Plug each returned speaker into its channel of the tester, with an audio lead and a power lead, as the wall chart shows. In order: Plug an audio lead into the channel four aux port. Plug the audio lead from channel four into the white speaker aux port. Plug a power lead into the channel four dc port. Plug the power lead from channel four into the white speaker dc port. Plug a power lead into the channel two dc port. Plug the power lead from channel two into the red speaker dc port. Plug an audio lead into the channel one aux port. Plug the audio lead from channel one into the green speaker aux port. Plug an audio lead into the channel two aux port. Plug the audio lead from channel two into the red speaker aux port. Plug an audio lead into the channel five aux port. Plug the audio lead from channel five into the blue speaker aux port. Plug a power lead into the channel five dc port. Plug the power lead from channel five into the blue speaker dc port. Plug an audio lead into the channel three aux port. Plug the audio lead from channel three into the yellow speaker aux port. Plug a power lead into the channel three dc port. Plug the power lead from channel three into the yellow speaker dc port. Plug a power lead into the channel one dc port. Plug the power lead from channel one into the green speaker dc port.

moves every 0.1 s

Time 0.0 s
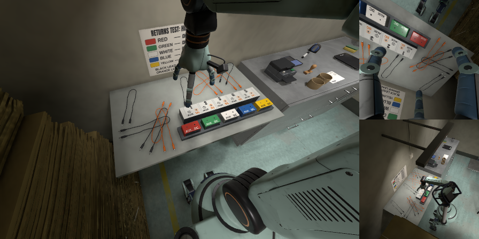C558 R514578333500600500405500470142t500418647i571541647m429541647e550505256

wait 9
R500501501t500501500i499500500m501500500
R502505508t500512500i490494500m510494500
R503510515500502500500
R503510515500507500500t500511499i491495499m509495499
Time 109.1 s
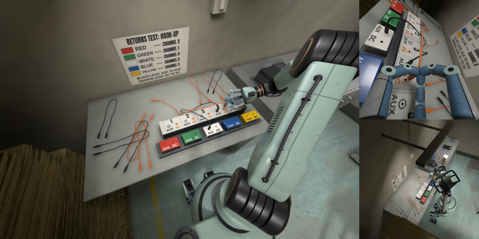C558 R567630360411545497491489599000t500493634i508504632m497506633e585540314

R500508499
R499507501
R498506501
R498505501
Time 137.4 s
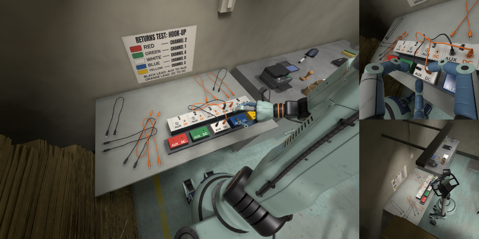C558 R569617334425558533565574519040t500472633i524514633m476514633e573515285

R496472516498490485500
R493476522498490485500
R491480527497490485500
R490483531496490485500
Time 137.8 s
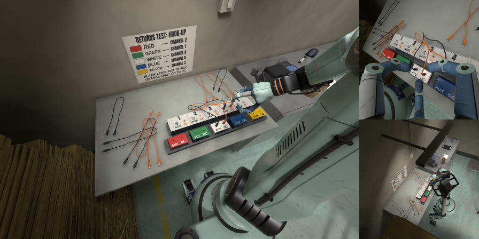C558 R566609342435573521576560526040t500472633i524514633m476514633e561510279

R488487537496491485500
R486489542497493485500
R484494546497496484500
R483499548497498483500
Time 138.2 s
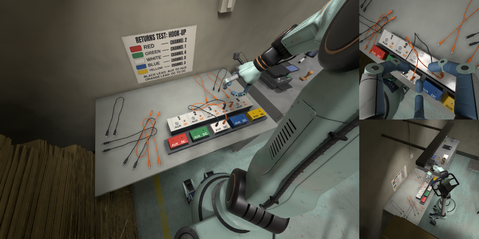C558 R561605362455589508586541531040t500472633i524514633m476514633e557512284

R483505549497500483500
R483511549497502484500
R484519546498505485500
R486526541499507485500
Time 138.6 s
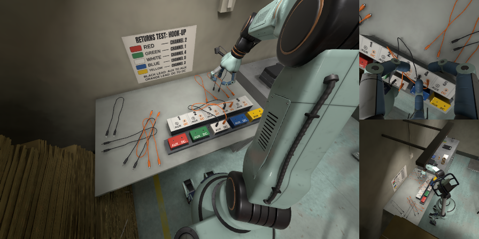C558 R554611382478597505595520526040t500472633i524514633m476514633e555519297

R489535530498508486500
R492541520496508487500
R495541513496508488500
R497537508498507490500
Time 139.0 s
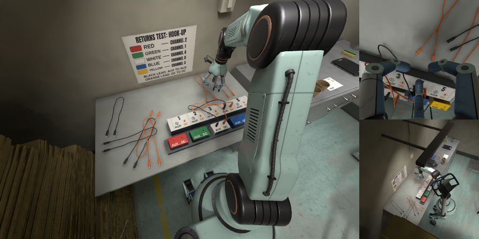C558 R552627390497600500599503514040t500472633i524514633m476514633e550528311

R498530504
R499522500500501498500
R500513499
hold
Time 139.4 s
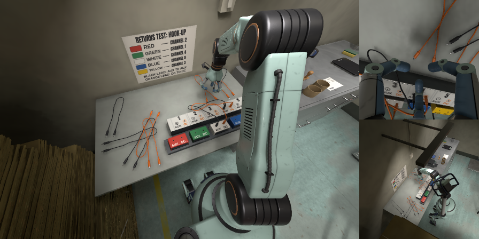C558 R552635391500600500599500511040t500472633i524514633m476514633e549532315

hold
hold
R500508502t500505500i496497500m505497500
R500517504
R500524505t500505500i496497500
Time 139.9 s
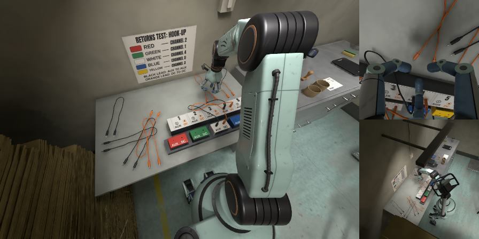C558 R552639392500600500599500512033t500475633i522512633m479512633e549534317

R500526505500501500500t500503500i495498500m504498500
R500529506t500503500
R500529506t500499499i499500499m501499499
R500528505t500504497i493496496m508495495
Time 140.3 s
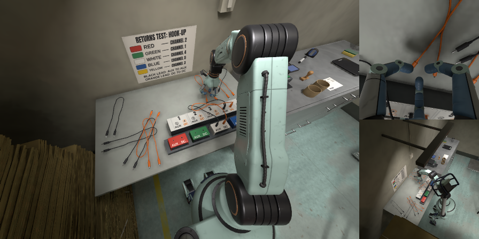C558 R552650394500600499599500511026t500479633i518511633m482510633e549541323

R500525504t500499500i499499500m501499500
R500521503t500505498i493496497m507496497
R500517502t500500502i503501502m496502502
R500513500
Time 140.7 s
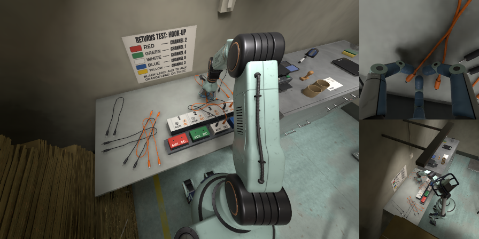C558 R552659396500600499599500511017t500481631i514508631m487508631e549546327

R500509500i504502502
Rm498501501
hold
hold
R500502500t500505501i496498501m504498501
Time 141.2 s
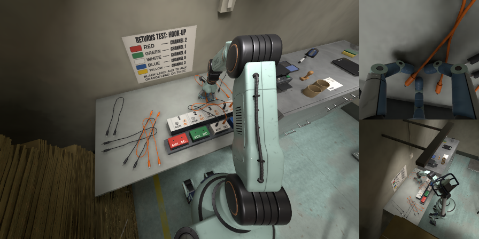C558 R552662396500600500599500511023t500481632i517510632m483510632e549547327

R500502501
hold
Rt500504500i496497500m504498500
Rt500504500i496497500m504498500
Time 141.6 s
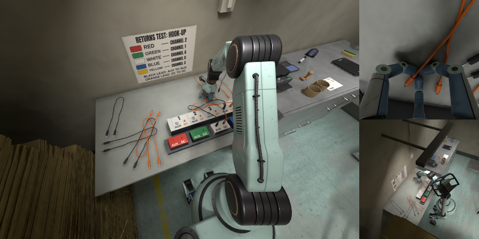C558 R552662396500600500599500511011t500487632i512507632m488507632e549547328

Rt500504500i496497500m504498500
Rt500504500i496498500m504498500
Rt500499500i496497500m504497500
Ri495497500m504497500
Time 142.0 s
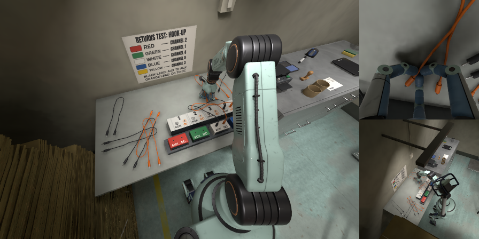C558 R552662396500600500599500511006t500488633i509505633m491506633e549547328

Rm504497500
R500500499i495497500m504497500
R500496499i495497500m504497500
R500492500i495497499m505497499
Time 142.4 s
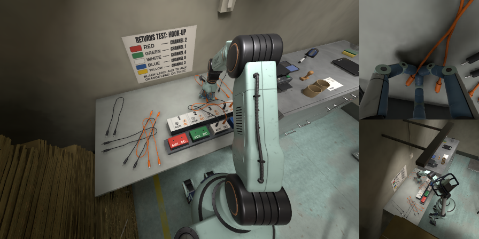C558 R552661396500600500599500511003t500486634i506503634m494504634e549547327

R500488500i494497498m506496498
R500486500t500504498i494498496m505497496
R500484500t500509494i488495490m511494490
R500483500t500511494i487494489m512493489
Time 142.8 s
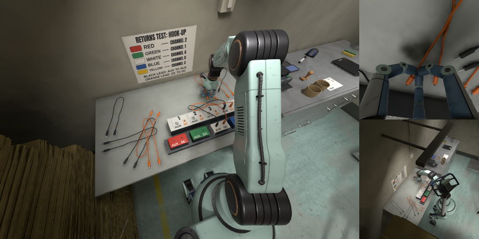C558 R552655396500600500599500511001t500486633i506501634m495503634e549544325

R500485500t500510494
R500491500
Ri487494489
Rt500509494i486494489m513493490
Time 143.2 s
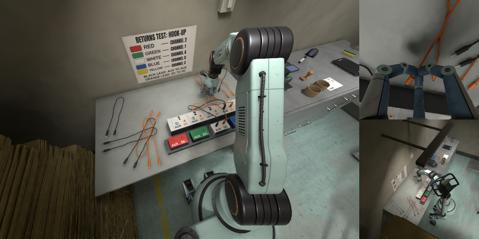C558 R552651396500600500599500511000t500488633i505501634m495503633e549542323

R500500501m513493489
Rt500510493i486493488
R499499499t500511492i483492485m516491486
R493495497t500513491i481491483m517490484
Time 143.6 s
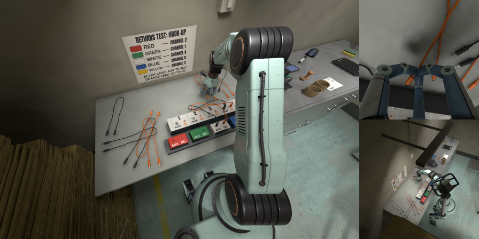C558 R551651396500600500599500511000t500488633i505501633m495502633e549542323

R487491494500498501500t500513490i481491482m518490483
R485490493499494503500t500514490i480491482m519490482
R486490494499490505500i480490481m519489482
R485489494498487506500t500514489m520489481
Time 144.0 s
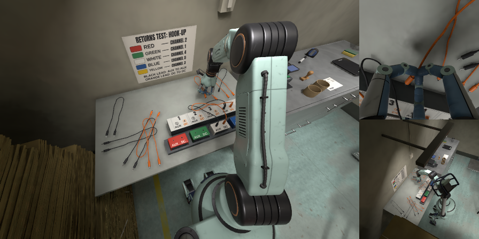C558 R546647393496600499598504519000t500489632i505501633m495502633e548539321

R484488493498485507500
R483487492499484508500t500515489i478490479m521489480
R484487492500484508500
R484487492500484508500t500513490i481491482m519490483
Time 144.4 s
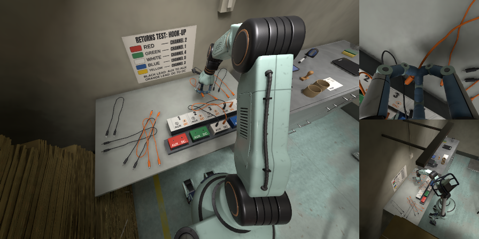C558 R538641390486599496590514541000t500489632i505501633m495502633e547536318

R484486492500484508500t500512491i481491483m518490484
R485486493501484509500t500513490i481491482m519490482
R486485493501484509500t500511492i483492485m516491486
R488483493502485509500i484493486
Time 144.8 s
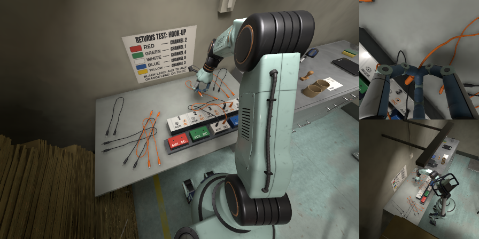C558 R530634386474596492573525564000t500489632i505501633m495502633e547533316

R488482493503485509500
R490482493504485510500t500510493m516491487
R491481493504485510500t500511492m516491486
R493480493505486510500t500513490i481491482m519490483
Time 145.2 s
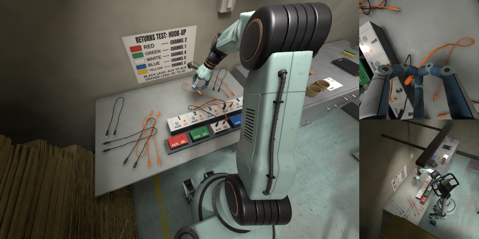C558 R526626383462592492553529580000t500489633i505501633m495502633e548530312

R496478493506487510500t500511492i483492486m516491486
R499478492506487510500t500513490i481491482m519490483
R501478491507487510500t500511492i483493485m516492486
R503480487507488511500t500513490i481491482m519490483
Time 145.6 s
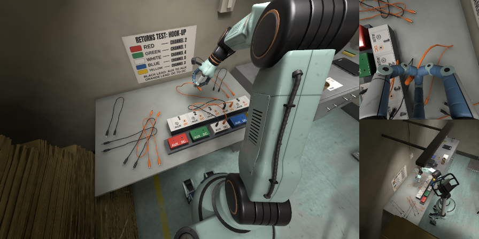C558 R525617380452587493535527590000t500489632i505500633m495502633e550525307

R504482483507488511500t500515489i478490479m521489480
R505485478506488512500t500516487i476489476m523488477
R505489475506489513500t500518485i474488472m525487473
R506493473506490513500t500519483i473487469m527486470
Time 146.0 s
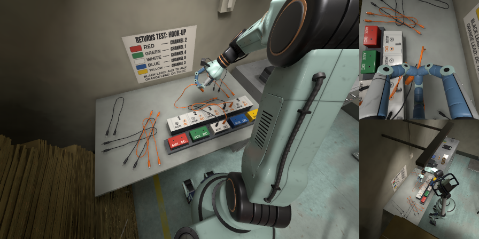C558 R526610370437577492512520597000t500490632i505500633m495502632e553521301

R506497471506491514500
R506500471506492515500
R506503471506493515500
R506505470506495516500
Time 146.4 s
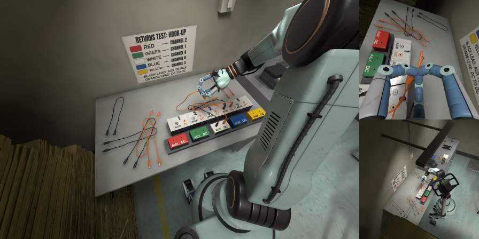C558 R528610357422562492498511599000t500491632i505500633m496502632e556518297

R506507471506497516500
R505514478505499516500
R504521485505500516500
R502522492504500513500
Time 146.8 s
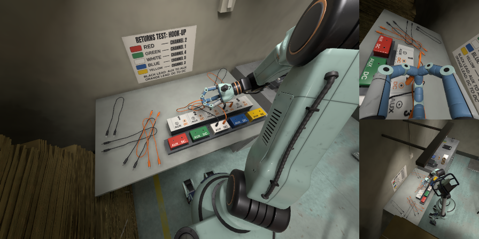C558 R530616349410543496496501600000t500491632i505500633m496502632e562521301

R501521496504500511500t500517486i474488473m525487474
R500521499t500514489i477490479m521489480
R500519499501500502500t500511492i481492484m517491485
R500511499t500509494i484494488m515492488
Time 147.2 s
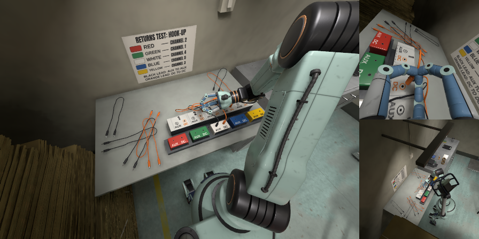C558 R530624348407536497496497600000t500490632i505500633m496502633e567528309

R500504500
Ri484494487
hold
R500500499
R501504497
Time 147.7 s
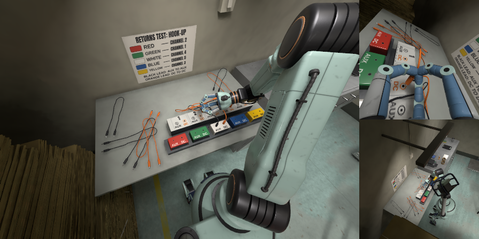C558 R530624348407536497496497600000t500490633i505500633m495502633e567529309

R502508496
R500511498
R497512501
R496512503
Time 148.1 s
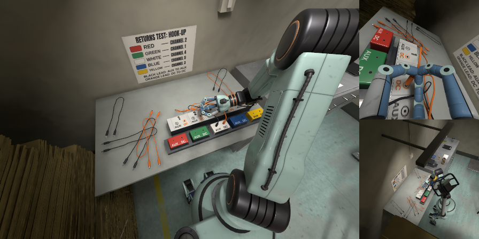C558 R530629347407536497496498600000t500490633i505500633m495502633e568531312

R496511503
R497510502
R497509502
R497507501
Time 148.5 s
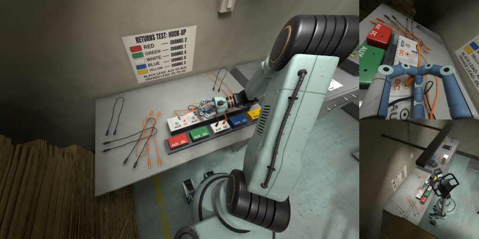C558 R528633349407536497496498600000t500490633i505500633m495502633e568534315

R498505501
R501502501501499498500
R504500501503499496500t500511492i482493485m517491486
R506499500504499495500t500513490i480492482m519490482
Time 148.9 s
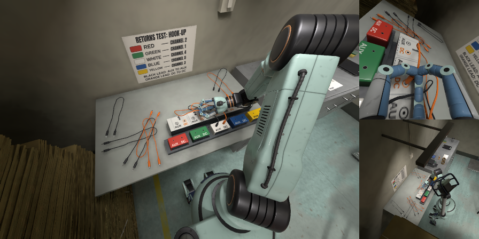C558 R529634349408539497495495600000t500490633i505500633m495502633e567534315

R506500500503499495500t500515488i478490478m521489479
R506500500503498495500t500516487i476489475m523488476
R506500501503498495500t500518485i474488472m525486473
R504500501502499496500t500520483i472487468m527485469
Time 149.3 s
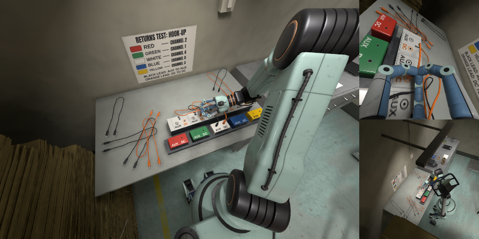C558 R531634349411546497492491599000t500491632i505500633m496502633e567531312

hold
hold
R501503500
R501505500
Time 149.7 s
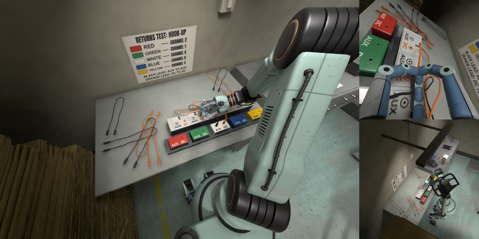C558 R531634349412547497492491599000t500491632i505500633m496502633e567531312

R501507500
R501509500
R500509501
R500508501
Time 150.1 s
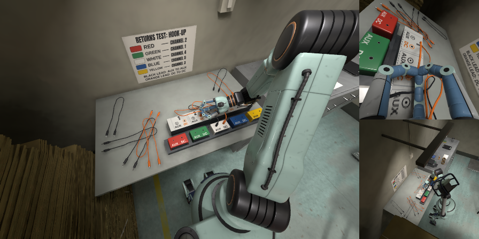C558 R532636349412546497492491599000t500491632i505500633m496502633e567532313

hold
Ri472487469
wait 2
R500504501t500516486i475489473m523487474
R500501501t500503494i491498488m508496489
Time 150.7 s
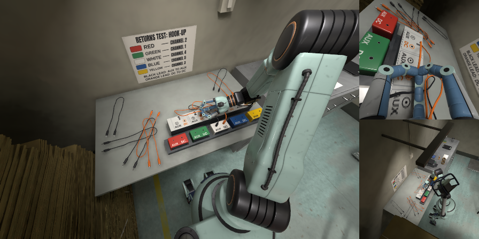C558 R532636349412547497492491599000t500491632i505500633m496502633e567532313

R500500500t500488499i511510498m488508498
Rt500481502i519514500m480512500
Rt500480504i522515502m478513502
R501500500t500488502i514509502m486508502
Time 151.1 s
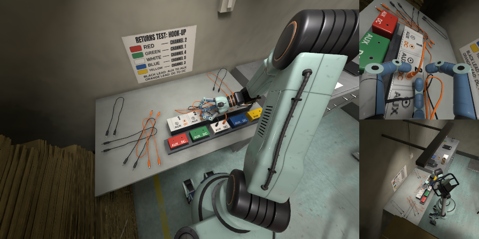C558 R532636349412547497492491599031t500474633i519511632m481511632e567531313

Rt500497500i505503501m492505501
Rt500501499m496503501
Rt500502499
hold
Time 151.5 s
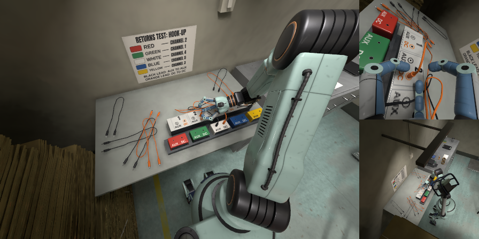C558 R532636349412547497492491599042t500471633i525514633m474515632e567532313

Rm498501501
Rm499501501
hold
Rm499500501
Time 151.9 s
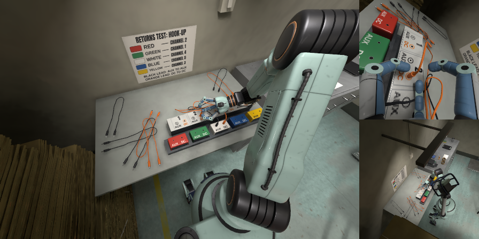C558 R532636349412547497492491599042t500472632i525514633m474515633e567531313

Rm500500501
R502498501
R507492501m500500499
R512486501m500500499
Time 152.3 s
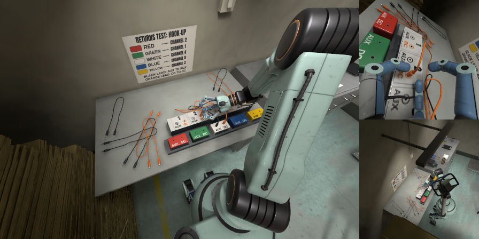C558 R534633349412547497492491599041t500472632i525514633m475515633e567531312

R515480501
R515474503501500499500m501499500
R514470505501499497500
R511468506503497494500
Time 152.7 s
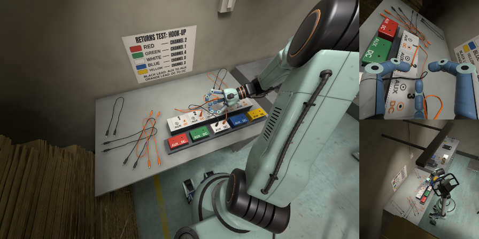C558 R540622350413550497491490599041t500472632i525514633m475514633e567525305

R508469507505495489500
R507472510506495486500
R507475514507495485500
R509478520507495485500
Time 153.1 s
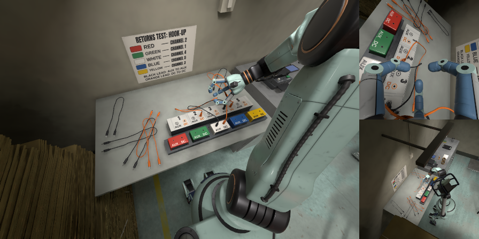C558 R544611355426567497481483597040t500472632i525514633m476514633e562518295

R511481524506496484500
R513485528506498483500
R515488531505499483500
R516492533505500483500
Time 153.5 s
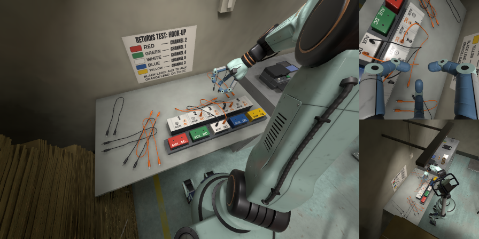C558 R550605368445583500473482595040t500472632i525514633m476514633e559517294

R517497535504500483500
R519502538504501483500
R519508540503503483500
R518516538502503483500
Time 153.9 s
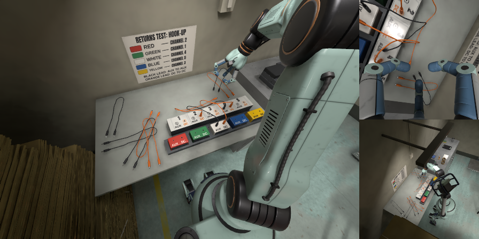C558 R559607384468594504471486595040t500472632i525514633m476514633e558521300

R517525536501503483500
R514532530500503484500
R510539521498503485500
R505542512497502486500
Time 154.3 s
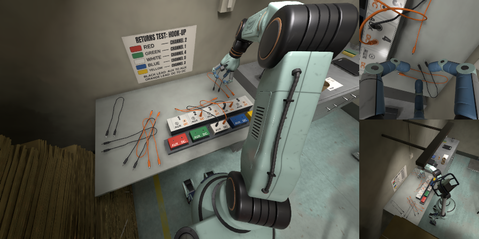C558 R565619395487599503472493596040t500472632i525514633m476514633e558530312

R502538507497501488500
R501532504498501492500
R501526502499500496500
R501518500
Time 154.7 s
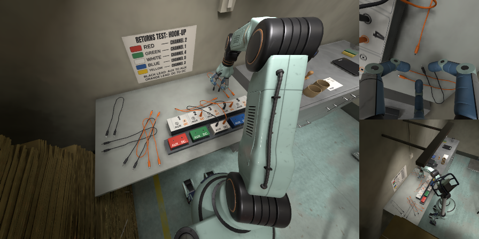C558 R567633397500600500473500596040t500472632i525514633m476514633e556536319

R500508500
hold
hold
hold
R497508498500497500500t500505500i495497500m505498500
